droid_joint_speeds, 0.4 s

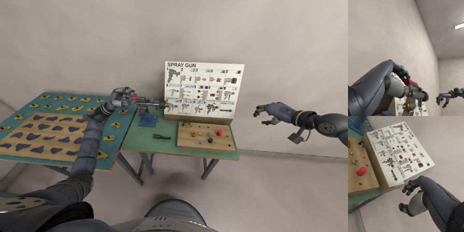R joints 52 85 -62 111 85 -24 -18, 547 -363 971, 41 1 -91, 72 60 33, 30, tips 15 24 125, 24 69 126, 6 69 125, -10 40 66, -22 39 59. L joints 18 25 9 79 140 -74 -45, 532 252 1049, 3 -100 1, -57 -3 -82, 15, tips 17 -30 125, 23 -62 125, 5 -60 125, -10 -40 61, -21 -40 55. Torso joints 685. Base. Camera 130 8 1395, 67 8 -74, 12 -99 0

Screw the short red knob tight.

[0.00, -0.01, 0.00, -0.03, 0.03, 0.00, -0.04, 0.69, 0.000, 0.000, 0.000, 0.000, 0.000, 0.000, 0.000, 0.000, 0.000, 0.000, 0.000, 0.000, 0.000, 0.000, 0.000, -0.44, 1.04, -0.53, 0.84, -0.19, 1.34, 2.19, 0.84, -0.003, 0.000, 0.001, 0.003, 0.008, 0.001, 0.002, 0.008, 0.000, 0.000, 0.000, 0.014, -0.001, 0.002, 0.012, -0.001, 0.000, 0.000, 0.003]
